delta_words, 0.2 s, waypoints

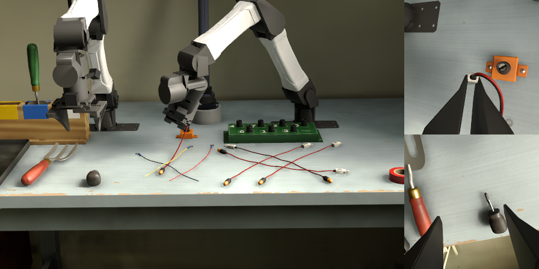R -310 537 1599, 0 100 2, 100 0 -7, 75. L -84 578 1810, -38 77 51, 88 48 -6, 11. Camera 655, -1 33 94, 100 2 0

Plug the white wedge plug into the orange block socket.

R right 0 L right 10 up 2 tipaway 5 ccw 10 tipright 7 close 5
